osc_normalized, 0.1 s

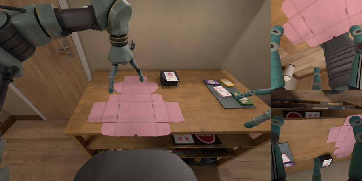R 329 -437 206, 9 26 -96, 43 86 27, 142, tips 0 -82 147, 71 41 147, -71 41 147. L 489 50 253, 0 0 -100, 0 -100 0, 142, tips 0 82 147, 71 -41 147, -71 -41 147. Base. Head -1 42. Camera 108 -3 530, 74 -1 -67, -1 -100 0

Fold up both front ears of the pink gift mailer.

[0.014, 0.067, -0.079, 0.062, 0.015, -0.002, -1.00, 0.000, 0.000, 0.000, 0.000, 0.000, 0.000, 0.000, 0.000, 0.000, 0.000, 0.000, 0.000, 0.000, 0.000, 0.000, -1.00, 0.000, 0.000, 0.000, 0.000, 0.000, 0.000, 0.000, 0.000, 0.000, 0.000, 0.000, 0.000, 0.000, 0.000]
